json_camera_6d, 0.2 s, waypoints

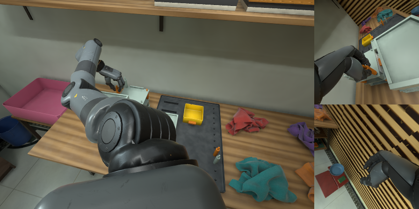R 420 702 -115, -1 69 73, 97 -16 16, 28, tips 17 24 124, 25 69 125, 6 68 125, -13 41 67. L -222 -87 840, 4 69 72, -100 3 3, 8, tips 17 -35 123, 25 -60 124, 6 -58 124, -14 -43 56. Base. Head 80 45. Camera 749, 0 -70 -71
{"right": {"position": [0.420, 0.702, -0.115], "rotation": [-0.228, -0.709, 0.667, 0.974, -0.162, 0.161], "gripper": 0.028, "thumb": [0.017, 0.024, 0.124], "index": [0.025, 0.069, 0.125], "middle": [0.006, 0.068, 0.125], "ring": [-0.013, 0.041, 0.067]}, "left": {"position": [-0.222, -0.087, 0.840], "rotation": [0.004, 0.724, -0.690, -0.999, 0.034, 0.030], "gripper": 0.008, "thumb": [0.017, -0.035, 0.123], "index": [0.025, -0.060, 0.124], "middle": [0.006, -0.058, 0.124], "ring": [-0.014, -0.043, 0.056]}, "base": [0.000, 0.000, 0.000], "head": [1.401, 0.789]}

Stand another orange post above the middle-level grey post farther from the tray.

{"right": {"position": [0.420, 0.702, -0.115], "rotation": [-0.228, -0.709, 0.667, 0.974, -0.162, 0.161], "gripper": 0.027, "thumb": [0.017, 0.024, 0.123], "index": [0.025, 0.069, 0.125], "middle": [0.006, 0.068, 0.125], "ring": [-0.013, 0.041, 0.066]}, "left": {"position": [-0.222, -0.084, 0.844], "rotation": [0.004, 0.724, -0.690, -0.999, 0.034, 0.030], "gripper": 0.000, "thumb": [0.020, -0.059, 0.112], "index": [0.024, -0.045, 0.118], "middle": [0.006, -0.046, 0.118], "ring": [-0.013, -0.043, 0.056]}, "base": [0.000, 0.000, 0.000], "head": [1.401, 0.789]}
